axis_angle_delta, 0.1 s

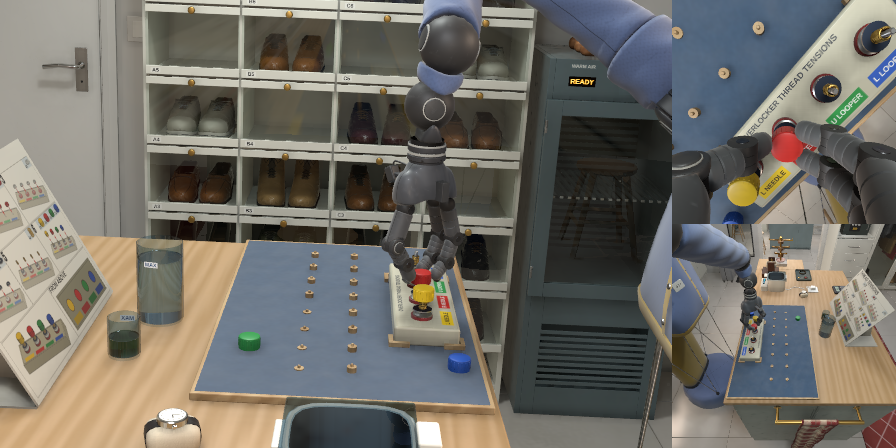R 525 -112 99, -1 -1 -100, -76 -65 1, 21, tips 0 -22 176, 15 20 177, -15 23 178. Camera 563 1376 610, 6 -96 -29, -100 -8 4

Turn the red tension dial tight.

position: 0.0 0.2 0.0; rotation: 0.00 -0.01 -1.00 24.0; gripper: 0.6; thumb: 0.0 1.7 -0.7; index: 0.0 -1.4 -0.5; middle: 0.0 -1.8 -0.7
